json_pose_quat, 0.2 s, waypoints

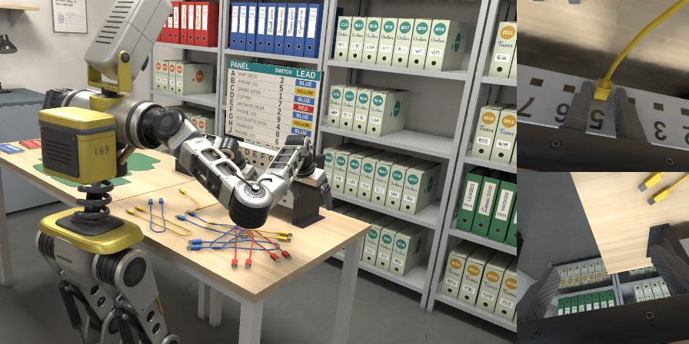R 361 -484 184, 49 -9 -86, 17 98 0, 105. L 554 -153 91, 57 -10 -82, 18 98 0, 26. Base. Camera -805 -940 647, 84 46 -30, 50 -86 7
{"right": {"position": [0.361, -0.484, 0.184], "rotation": [0.259, 0.084, 0.962, -0.023], "gripper": 0.105}, "left": {"position": [0.554, -0.153, 0.091], "rotation": [0.303, 0.085, 0.949, -0.027], "gripper": 0.026}, "base": [0.000, 0.000, 0.000]}

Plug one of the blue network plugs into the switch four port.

{"right": {"position": [0.365, -0.468, 0.180], "gripper": 0.065}, "left": {"position": [0.546, -0.151, 0.106], "rotation": [0.298, 0.087, 0.950, -0.026]}}
